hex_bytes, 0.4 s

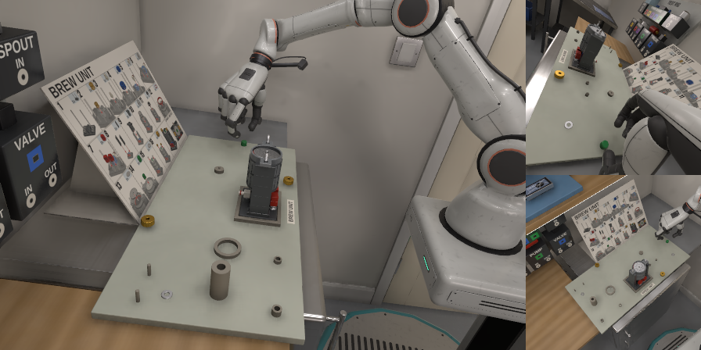R 0 438 966, 0 100 -2, -54 -1 -84, 31, tips 23 30 157, 23 103 159, 9 62 105, -14 57 94, -30 55 84. Base. Camera 1342, 6 51 86, 99 -12 0

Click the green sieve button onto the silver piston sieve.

7EE7E084A800800800C54800800800800800800800800800800800800800800800800800800
